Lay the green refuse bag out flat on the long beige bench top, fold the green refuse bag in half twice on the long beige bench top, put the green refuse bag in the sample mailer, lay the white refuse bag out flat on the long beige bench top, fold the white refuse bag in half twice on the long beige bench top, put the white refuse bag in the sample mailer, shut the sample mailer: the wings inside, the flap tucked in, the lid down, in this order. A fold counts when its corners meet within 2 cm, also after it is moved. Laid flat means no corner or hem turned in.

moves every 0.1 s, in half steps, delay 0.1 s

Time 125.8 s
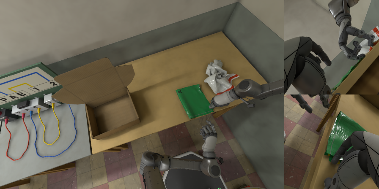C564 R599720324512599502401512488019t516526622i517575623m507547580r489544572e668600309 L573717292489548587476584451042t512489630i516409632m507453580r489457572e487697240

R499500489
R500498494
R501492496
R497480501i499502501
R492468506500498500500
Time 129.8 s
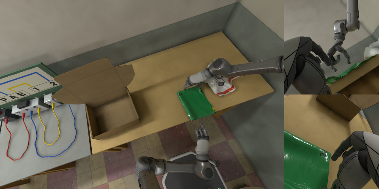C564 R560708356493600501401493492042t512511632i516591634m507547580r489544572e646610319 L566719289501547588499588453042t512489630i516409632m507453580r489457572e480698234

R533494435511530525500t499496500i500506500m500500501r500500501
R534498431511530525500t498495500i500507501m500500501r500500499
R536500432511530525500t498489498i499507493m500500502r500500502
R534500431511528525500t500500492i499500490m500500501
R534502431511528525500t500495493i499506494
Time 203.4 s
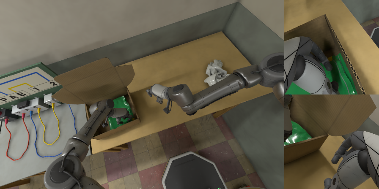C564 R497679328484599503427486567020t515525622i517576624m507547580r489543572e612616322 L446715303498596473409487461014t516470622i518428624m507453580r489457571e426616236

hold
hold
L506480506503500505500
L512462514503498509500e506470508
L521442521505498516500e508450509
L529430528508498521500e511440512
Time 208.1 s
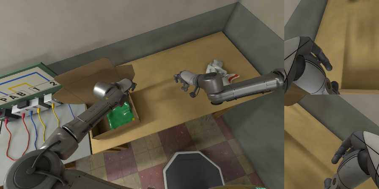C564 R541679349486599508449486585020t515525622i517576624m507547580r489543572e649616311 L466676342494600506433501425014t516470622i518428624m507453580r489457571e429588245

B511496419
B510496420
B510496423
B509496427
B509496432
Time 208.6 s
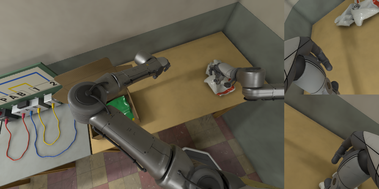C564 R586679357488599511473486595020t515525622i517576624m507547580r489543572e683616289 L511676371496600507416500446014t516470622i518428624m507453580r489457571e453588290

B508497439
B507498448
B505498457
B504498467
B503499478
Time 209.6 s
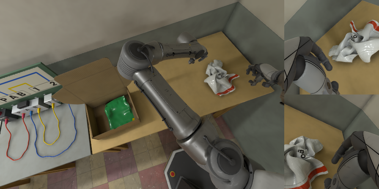C564 R634679353492599514501486599020t515525622i517576624m507547580r489543572e706616263 L566676386498600508404500471014t516470622i518428624m507453580r489457571e484588323

hold
hold
hold
hold
R503512512501508497500 L521508504t500503500i500497500
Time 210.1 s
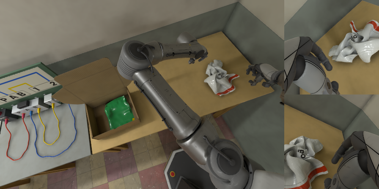C564 R634679352492599514501486599020t515525622i517576624m507547580r489543572e706616263 L566676386498600508404500471014t516470622i518428624m507453580r489457571e484588323

R506530529500518496500 L545518513499502498500t499506500i499494500
R508550549499526494500 L568532525497504499500
R508562560499532491500 L583540530497504499500
R508570560499532491500e425548546 L591544532497502499500
R506570554500530493500e426550539 L593544531497502499500
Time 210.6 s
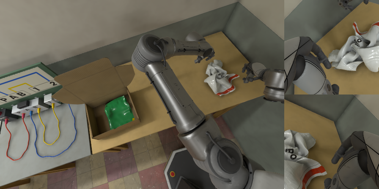C564 R635691364500599513520487597020t515525622i517576624m507547580r489543572e696624270 L582684392499600506404500474022t515476622i517422624m507453580r489457571e496591332

R505568536501520495500e441550525 L594542533499504498500
R505562520502510496500 L594542533499504498500
R505548509 L594542533499504498500
R504534502502502499500t500502500i500498500 L593542531499504498500e602570531
R503520501t501506500i500495500 L590542531499504498500e603570521
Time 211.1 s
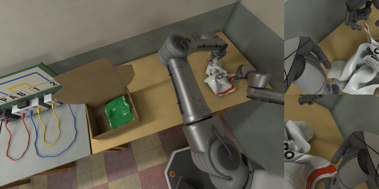C564 R637707372505599513532486594020t515525622i517576624m507547580r489543572e684635276 L606696402500600502403500477022t515476622i517422624m507453580r489457571e520604344

R499508498 L583538530499502498500
Rt501505500i501495500 L562528522499502498500
Rt501505500i501495500 L537518511
Rt501505500i501495500 L515506503
Rt501505500i500495500 L506498499
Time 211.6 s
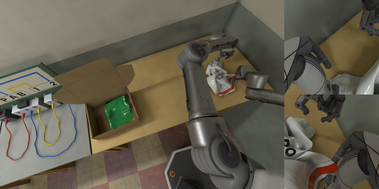C564 R637709372505599513532486594008t517533623i518568624m507547580r489543572e683637276 L623705408501600500402501479022t515476622i517422624m507453580r489457571e540619347

Rt501505500i500495500
Rt501505500i501495500
Rt501505500i501495500
Rt501505500i501495500
R501498497t501505500i500495500
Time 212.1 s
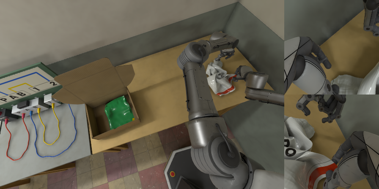C564 R637709372505599513532486594000t518541622i519561624m507547580r489543572e683637276 L623705408501600500402501479022t515476622i517422624m507453580r489457571e541619347

Rt500501499i500499499
Rt501513495i502487493m500500498r500500498
Rt503524488i505477485m500500496r500500497
Rt504532482i507471478r500500497
Rt504531482m500500497r500500497
Rt504531482m500500497r500500497 L500496496
Rt504531482m500500497r500500497
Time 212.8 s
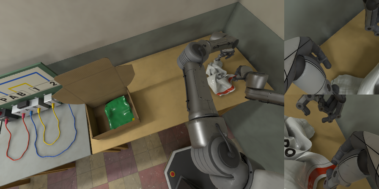C564 R637709372505599513532486594000t519544622i519559624m507547576r489544568e683637276 L623705408501600500402501479022t515476622i517422624m507453580r489457571e541619347

Rt504531482m500500497r500500497
Rt504531482m500500497r500501497
Rt504531482m500500497r500501497
Rt504531482m500500497r500501497
Rt504531482m500500497r500501498
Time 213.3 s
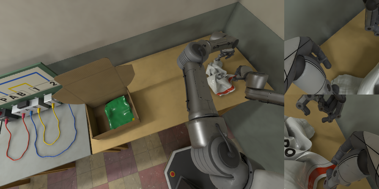C564 R637709372505599513532486594000t519544622i519559624m507547571r489544563e683637276 L623705408501600500402501479022t515476622i517422624m507453580r489457571e541619347

Rt504531482m500501498r500501499
Rt504531482r500502499
Rt504531482m500501499
Rt504531482
Rt504531482
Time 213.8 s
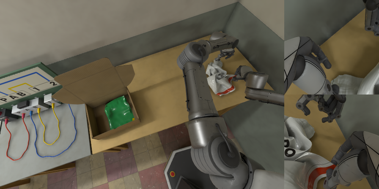C564 R637709372505599513532486594000t519544622i519559624m507548568r489547560e683637276 L623705408501600500402501479022t515476622i517422624m507453580r489457571e541619347

Rt504531482
Rt504531482
Rt504531482
Rt504531482
Rt504531482
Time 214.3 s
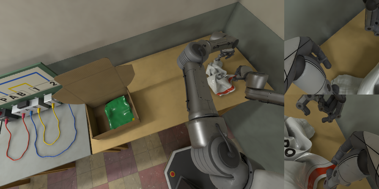C564 R637709372505599513532486594000t519544622i519559624m507548568r489547560e683637276 L623705408501600500402501479022t515476622i517422624m507453580r489457571e541619347

Rt504531482
Rt504531482
Rt504531482
Rt504531482
Rt504531482
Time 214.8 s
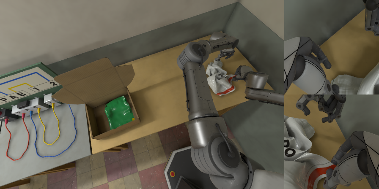C564 R637709372505599513532486594000t519544622i519559624m507548568r489547560e683637276 L623705408501600500402501479022t515476622i517422624m507453580r489457571e541619347

Rt504531482
Rt504531482
Rt504531482
Rt504531482
Rt504531482
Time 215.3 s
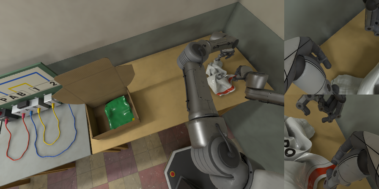C564 R637709372505599513532486594000t519544622i519559624m507548568r489547560e683637276 L623705408501600500402501479022t515476622i517422624m507453580r489457571e541619347

Rt504531482
Rt504531482
Rt504531482
Rt504531482
Rt504531482 Lt500499500i500501500
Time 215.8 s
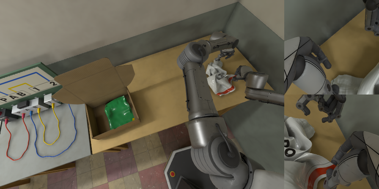C564 R637709372505599513532486594000t519544622i519559624m507548568r489547560e683637276 L623705408501600500402501479022t515476622i517422624m507453580r489457571e541619347

Rt504531482 L504508500
Rt504531482 L507526508
Rt504531482 L510544513
Rt504531482 L511554515
Rt504531482 L508550509
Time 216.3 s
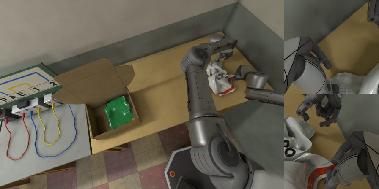C564 R637709372505599513532486594000t519544622i519559624m507548568r489547560e683637276 L625712411501600500402501479021t515476622i517423624m507453580r489457571e545625346

Rt504531482 L503542501
Rt504531482 L501528497
Rt504531482 L500520496e530522492
Rt504531482 L500508496
Rt504531482
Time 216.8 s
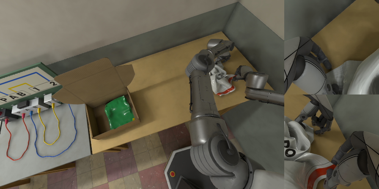C564 R637709372505599513532486594000t519544622i519559624m507548568r489547560e683637276 L625721412501600500402501479021t515475622i517423623m507453580r489457571e552635344

Rt504531482 L499504494t501497500i501504500
Rt504531482 L497504495t501496500i501505500
Rt504531482 L494504494t501496501
Rt504531482 Lt500496501i500504501
Rt504531482 L493502492t500497501i500504501
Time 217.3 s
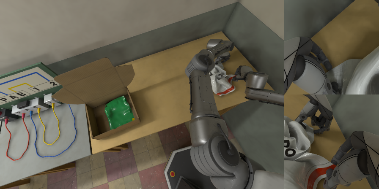C564 R637709372505599513532486594000t519544622i519559624m507548568r489547560e682637276 L625721412501600501402501479015t516471621i518427623m507453580r489457571e552635344

Rt504531482 Lt500496501i500504501
Rt504531482 L494504494t501496500i501505500
Rt504531482 L493504492t501496500i501505500
Rt504531482 L491504493t501496500i501505500
Rt504531482 L493502492t500497501i500504501
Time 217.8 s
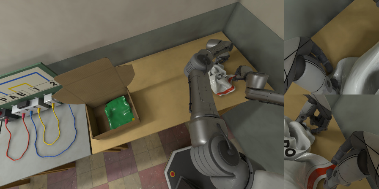C564 R637709372505599513532486594000t519544622i519559624m507548568r489547560e683637276 L624721412501600501402501479007t517466622i518432623m507453580r489457571e550634345

Rt504531482 L493502492t500497501i500504501
Rt504531482 Lt500497501i500504501
Rt504531482 L494504494t501496500i501505500
Rt504531482 Lt501496500i501505500
Rt504531482 Lt501496500i501505500
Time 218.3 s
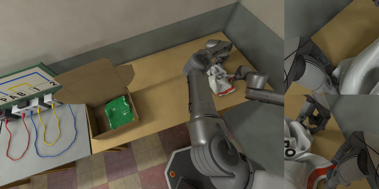C564 R637709372505599513532486594000t519544622i519559624m507548568r489547560e683637276 L623721412501600501402502479000t518460622i519438624m507453580r489457571e549634345

Rt504531482 Lt501496500i500505500
Rt504531482 Lt501495500i499500500
Rt504531482 Lt501491497i501508496m500500499
Rt504531482 Lt502480491i504519489m500500497r500500497
Rt504531482 Lt504472484i507528480m500500496
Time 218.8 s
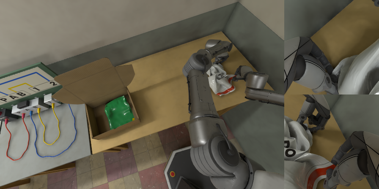C564 R637709372505599513532486594000t519544622i519559624m507548568r489547560e682637276 L623721412501600501402501479000t519456622i519441623m507453579r489457571e549634345

Rt504531482 Lt503471483i506527480m500500496r500500497
Rt504531482 Lt503471484m500500497r500500497
Rt504531482 Lt503472484i506526481m500500497r500500497
Rt504531482 Lt504472484m500500497r500500497
Rt504531482 Lt504472484m500500497r500499497
Rt504531482 Lt503472485m500500497r500499497
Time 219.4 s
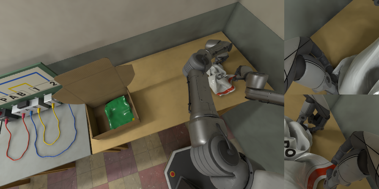C564 R637709372505599513532486594000t519544622i519559624m507548568r489547560e683637276 L623721412501600501402501479000t519456621i520442622m507453574r489457565e549634345

Rt504531482 Lt503472485m500500497r500499497
Rt504531482 Lt503472485m500499497r500499498
Rt504531482 Lt503472484r500499499
Rt504531482 Lt503472484m500499499r500498499
Rt504531482 Lt503472485
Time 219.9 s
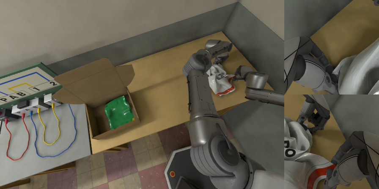C564 R637709372505599513532486594000t519544622i519559624m507548568r489547560e683637276 L623721412501600501402501479000t519456621i520442622m507453569r489455561e549634345

Rt504531482 Lt503472485
Rt504531482 Lt503472485
Rt504531482 Lt503472485
Rt504531482 L499494494t503472485
R500496496t504531482 L498482492t503472485
R502484487498502501500t504531482 L492462486501496502500t503472484
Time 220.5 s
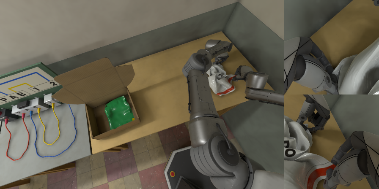C564 R637709372505599513532486594000t519544622i519559624m507548568r489547560e683637276 L622721412501600500402501479000t519456621i520442622m507452568r489453560e549634345

R503468477497502502500t504531482 L482440473499494503500t503472484
R505450465495504503500t504531482 L470424460499490503500t503472484e445412509
R506436455493506504500t504531482e531454493 L461418449498486504500t503472484e444390503
R506428448492506502500t504531482e532446491 L455416443498484504500t503472484e449384493
R506426448490506503500t504531482e531446489 L451416441496484505500t503472484e458382483
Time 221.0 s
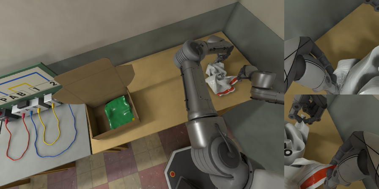C564 R638700366503599510536490593000t519544622i519559624m507548568r489547560e689631274 L616706405499600500404499472000t519456621i520442622m507452568r489453560e535613347

R506426448490506503500t504531482e528450488 L451418441496486505500t503472484
R506424448490506503500t504531482e527448487 L452418442496484505500t503472484e458406471
R508426447490506503500t504531482e526446485 L452418442497484506500t503472484e435436468
R506426448489506504500t504531482 L451418441497484506500t503472484e420458466
R506424448489508504500t504531482 L451416443499484505500t503472484e414472464
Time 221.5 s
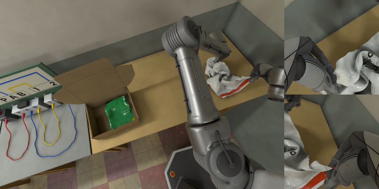C564 R639681352500600503541498591000t519544622i519559624m507548568r489547560e697616270 L603685390495600497409495458000t519456621i520442622m507452568r489453560e521584340

R505424446490508503500t504531482 L452416442499484505500t503472485e418478462
R506424448490506503500t504531482 L452418442497484506500t503472485
R508426447489506504500t504531482 L453416444497484506500t503472485
R508426447489506504500t504531482 L454416446496484505500t504472484
R506426448490506503500t504531482 L454418446496486505500t504472484
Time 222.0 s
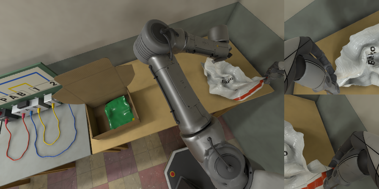C564 R641662338496600495546507588000t519544622i519559624m507548568r489547560e703603264 L590663375492600495417491445000t519456621i520443622m507452568r489453560e498576328

R505434453492506502500t504531482 L457428451497488506500t503472484
R504448463492506502500t504531482 L466442462497490506500t503472484
R505468476t504531482 L480460477498492504500t503472484
R503484489t504531482 L492480491t503472484
R502496496498500501500t504531482 L499494498499500503500t503472484
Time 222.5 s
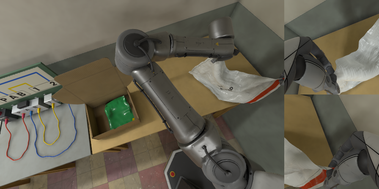C564 R642647328493599489550513586000t519544622i519559624m507548568r489547560e706593259 L580648364490599492423487437000t519456621i520443622m507452568r489453560e485574317

Rt504531482 Lt503472484
Rt504531482 Lt503472484
Rt504531482 Lt503472484
Rt504531482 Lt503472484
R500498496t504531482 Lt503472484
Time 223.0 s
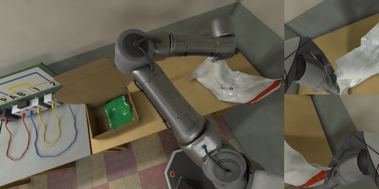C564 R642646328493599488550514585000t519544622i519559624m507548568r489547560e706593259 L579646364489599491424486437000t519456621i520443622m507452568r489453560e485573317

Rt504531482 Lt503472484
Rt504531482 Lt503472484
Rt504530482 Lt503472484
Rt504530482 Lt503472484
Rt504531482 Lt503472484
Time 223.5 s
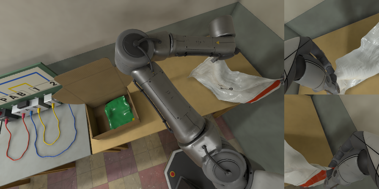C564 R642646327493599488550514585000t519544622i519559624m507548568r489547560e706593259 L579646364489599491424486437000t519456621i520443622m507452568r489453560e485573317

Rt504531482 Lt503472484
Rt504530482 Lt503472484
Rt504530482 Lt503472484
Rt504530482 Lt503472484
Rt504531482 Lt503472484
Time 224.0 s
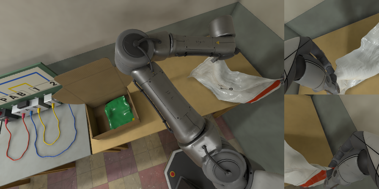C564 R642646327493599488550514585000t519544622i519559624m507548568r489547560e706593259 L579646364489599491424486437000t519456621i520443622m507452568r489453560e485573317

Rt504531482 Lt503472484
Rt504530482 Lt503472484
Rt504530482 Lt503472484
Rt504530482 Lt503472484
Rt504531482 Lt503472484
Rt504531482 Lt503472484
Rt504530482 Lt503472484
Rt504530482 Lt503472484
Rt504530482 Lt503472484
Rt504531482 Lt503472484
Rt504531482 Lt503472484
Rt504530482 Lt503472484
Rt504530482 Lt503472484
Rt504530482 Lt503472484
Rt504531482 Lt503472484 B499500505
Rt504531482 Lt503472484 B498500514
Rt504530482 Lt503472484 B497501526
Rt504530482 Lt503472484 B495501537
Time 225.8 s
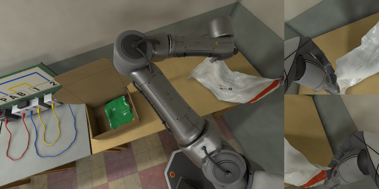C564 R640647328493599488548514586000t519544622i519559624m507548568r489547560e705593261 L577646364489599491425486436000t519456621i520443622m507452568r489453560e483573315

Rt504530482 Lt503472484 B493502547
Rt504530483 Lt503472485 B492502556
Rt504531483 Lt503472485 B492502564
Rt504531482 Lt503472484 B491502570
Rt504531482 Lt503472484i506526481 B490502575
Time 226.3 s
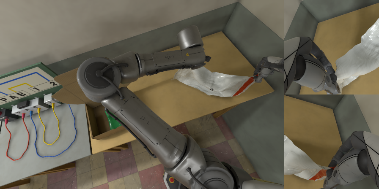C564 R613646334496599487532514594000t519544622i519559624m507548568r489547560e690593280 L544646357491599489438486423000t519455621i520443622m507452568r489453560e461573293

Rt504531482 Lt503472484 B489502578
Rt504531482 Lt503472485 B489502581
Rt504531482 Lt503472485 B489502581
Rt504531482 Lt503472484 B489502578
Rt504531482 Lt503472484 B490502574
